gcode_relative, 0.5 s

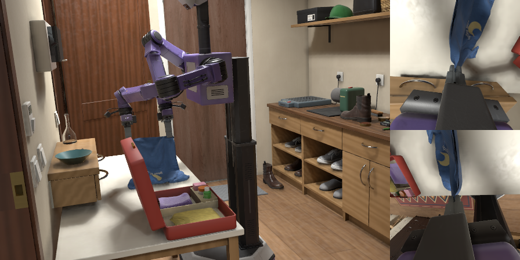R 289 121 203, 0 31 -95, 1 -95 -31, 3. L 486 125 203, -1 13 -99, -1 99 13, 4. Base. Camera 605 2077 619, -22 -96 -20, -97 24 -7

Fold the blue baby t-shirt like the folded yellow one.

T1 G91 G1 X9.8 Y-20.1 Z-19.9 A0.0 B0.0 C0.0 S2.3
T2 G91 G1 X9.9 Y-20.2 Z-19.3 A-0.7 B-0.1 C0.1 S2.6
